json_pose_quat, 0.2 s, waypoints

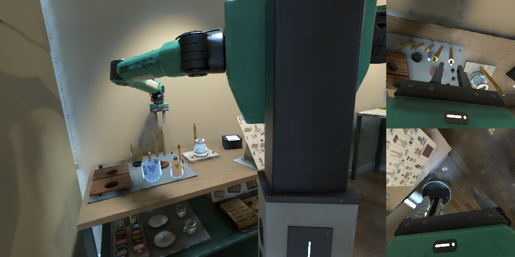R 480 -368 472, 0 0 -100, 0 -100 0, 110. L 624 581 232, 0 0 -100, 51 -86 0, 34. Base. Camera -578 164 461, 96 17 -22, 16 -98 -7
{"right": {"position": [0.480, -0.368, 0.472], "rotation": [0.000, -1.000, 0.000, 0.001], "gripper": 0.110}, "left": {"position": [0.624, 0.581, 0.232], "rotation": [0.003, -0.964, -0.264, 0.000], "gripper": 0.034}, "base": [0.000, 0.000, 0.000]}

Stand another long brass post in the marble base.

{"left": {"position": [0.626, 0.579, 0.209], "rotation": [-0.001, -0.963, -0.268, -0.002]}}
